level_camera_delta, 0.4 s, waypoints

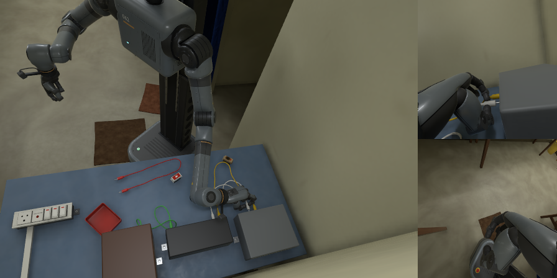R -518 881 703, 39 83 -40, -60 56 57, 6, tips 17 30 108, 25 62 109, 6 44 75, -13 40 67. L 323 1002 324, 59 79 -16, -73 44 -52, 0, tips 17 -34 107, 25 -55 108, 6 -45 63, -14 -43 56. Base. Camera 1049, 13 83 54, 99 -15 0

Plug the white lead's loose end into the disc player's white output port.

R500500500500500500499t500500500i500500500m500500500r500500500 L501500496500500500500t502489495i499511493m500500500r500500500 B500500500
